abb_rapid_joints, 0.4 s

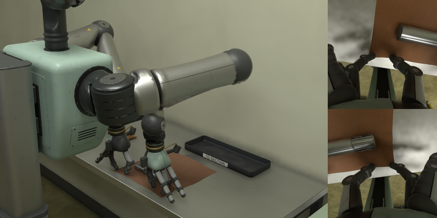R joints 101 20 -123 135 -64 -17 -66, 337 -104 23, 9 -1 -100, -9 -100 0, 31, tips 0 -26 145, 23 102 130, 0 23 147, -23 102 130. L joints 101 16 -124 134 -63 -18 -60, 332 90 20, 10 1 -99, 13 -99 1, 32, tips 0 26 145, 23 -102 129, 0 -24 146, -23 -100 131. Torso joints 727. Base. Camera -534 -1041 759, 65 68 -34, 73 -69 1
T_ROB_R: MoveAbsJ [100.9,19.9,-122.8,134.6,-63.8,-17.2,-65.6], vmax, fine, tool0;
T_ROB_R: g_MoveTo 31.4;
T_ROB_R: Set_thumb [0.0,-25.6,144.5];
T_ROB_R: Set_index [23.0,102.0,129.8];
T_ROB_R: Set_middle [0.0,23.4,146.6];
T_ROB_R: Set_ring [-23.0,102.0,129.8];
T_ROB_L: MoveAbsJ [101.3,15.5,-123.6,134.2,-62.8,-17.8,-59.9], vmax, fine, tool0;
T_ROB_L: g_MoveTo 32.0;
T_ROB_L: Set_thumb [0.0,26.0,144.8];
T_ROB_L: Set_index [23.0,-102.4,128.9];
T_ROB_L: Set_middle [0.0,-23.7,146.4];
T_ROB_L: Set_ring [-23.0,-100.2,131.3];
Set_torso [727.5];
Set_base [0.0,0.0,0.0];

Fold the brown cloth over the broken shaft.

T_ROB_R: MoveAbsJ [99.1,19.4,-123.8,134.1,-63.4,-19.1,-65.6], vmax, fine, tool0;
T_ROB_R: g_MoveTo 31.6;
T_ROB_R: Set_thumb [0.0,-26.0,144.6];
T_ROB_R: Set_index [23.0,103.5,129.2];
T_ROB_R: Set_middle [0.0,23.5,146.4];
T_ROB_R: Set_ring [-23.0,103.5,129.2];
T_ROB_L: MoveAbsJ [99.9,15.1,-124.4,133.7,-62.5,-19.5,-60.0], vmax, fine, tool0;
T_ROB_L: g_MoveTo 32.2;
T_ROB_L: Set_thumb [0.0,26.0,144.9];
T_ROB_L: Set_index [23.0,-102.5,128.8];
T_ROB_L: Set_middle [0.0,-24.0,146.5];
T_ROB_L: Set_ring [-23.0,-103.5,128.1];
Set_base [0.0,0.2,0.0];
